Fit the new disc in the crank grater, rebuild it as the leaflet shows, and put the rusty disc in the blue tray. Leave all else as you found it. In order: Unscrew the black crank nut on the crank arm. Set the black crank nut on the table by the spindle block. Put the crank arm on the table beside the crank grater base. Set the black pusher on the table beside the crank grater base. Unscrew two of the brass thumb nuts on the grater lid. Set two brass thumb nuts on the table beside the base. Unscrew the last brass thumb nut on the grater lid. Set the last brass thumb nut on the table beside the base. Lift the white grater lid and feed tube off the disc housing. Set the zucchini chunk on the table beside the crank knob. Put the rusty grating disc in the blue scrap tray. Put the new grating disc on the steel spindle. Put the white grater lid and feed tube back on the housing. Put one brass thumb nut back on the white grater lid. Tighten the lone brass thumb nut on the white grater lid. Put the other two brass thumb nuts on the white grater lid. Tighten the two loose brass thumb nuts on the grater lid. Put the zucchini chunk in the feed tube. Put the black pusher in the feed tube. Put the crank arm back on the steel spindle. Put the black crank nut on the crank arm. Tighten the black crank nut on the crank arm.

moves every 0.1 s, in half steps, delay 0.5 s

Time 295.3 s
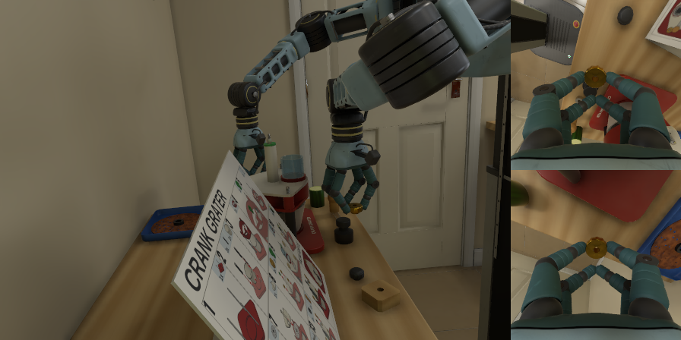C516 R489574512499600500413500451024t519481630i519521631m481506626r481494627e543483555 L537572442499600500413499451023t518519630i519479631m481494627r481506627e541504367

R528520474 L399502505502428502500
R513524487 L436518504500452502500
L468528502500472502500
R504506498 L488526499
R504500500498500500500
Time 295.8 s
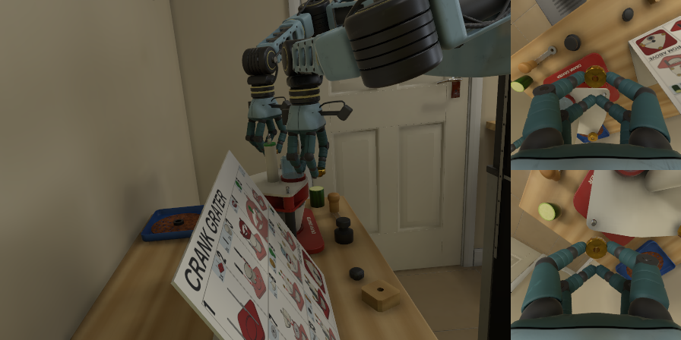C516 R501558498499600500428500431024t519481630i519521631m481506626r481494627e544477556 L513557446500600499466499406023t518519630i519479631m481494627r481506627e537500374

hold
hold
hold
hold
hold
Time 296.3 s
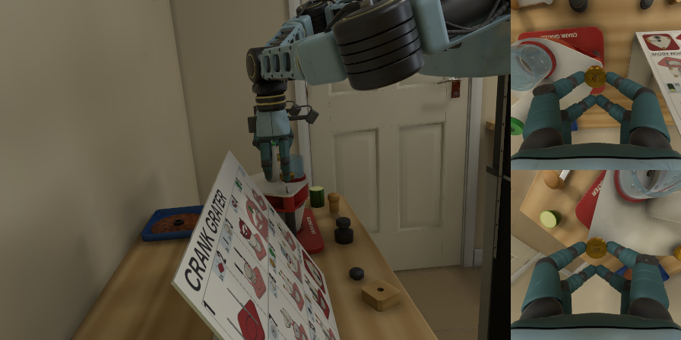C516 R503561496500600500431500428024t519481630i519521631m481506626r481494627e543479555 L502561446500600500493500400023t518519630i519479631m481494627r481506627e537502378

hold
L502498496
hold
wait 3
R504500498 L504500500
R504504498 L504504500
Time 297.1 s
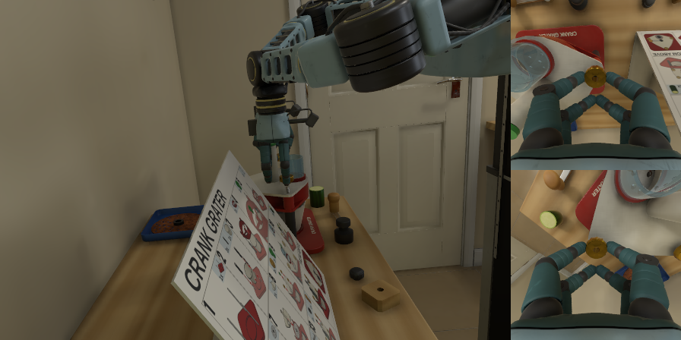C516 R503561496500600500431500428024t519481630i519521631m481506626r481494627e543479556 L502562446500600500494500400023t518519630i519479631m481494627r481506627e537502377

R506506498502500500500t500512496i500478491 L502508500
R506508500 L502510498
R504508500 L502510498
R504510500 L502510498
R502510498 L502510498
R502512498 L502510500
R502512498 L502510500
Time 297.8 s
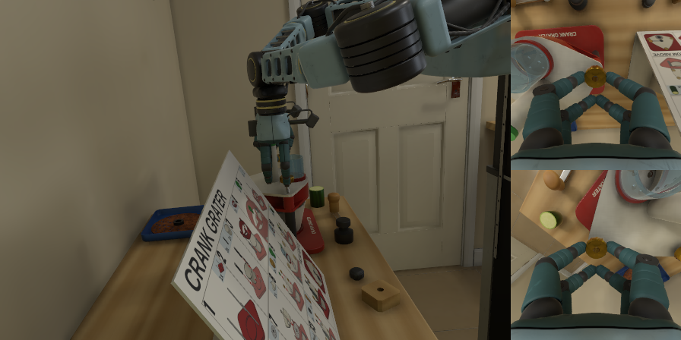C516 R504562496500600500431500428024t519481630i519521631m481506626r481494627e543479555 L502562446500600500493500400023t518519630i519479631m481494627r481506627e537502378

R502510498 L502512498
R504508498 L502508498
hold
hold
hold
